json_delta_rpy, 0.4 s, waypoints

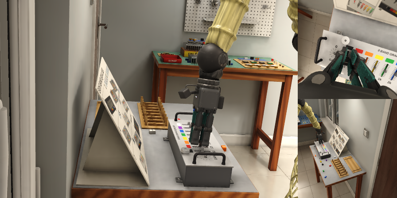R 723 -370 95, 18 3 -98, -79 -59 -16, 13. Camera 1751 52 517, -83 -48 -28, -52 85 7

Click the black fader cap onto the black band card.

{"arm": {"position": {"x": 0.9, "y": 0.5, "z": -8.9}, "rotation": {"roll": -0.2, "pitch": -0.1, "yaw": 0.0}, "grip": 0.00}}
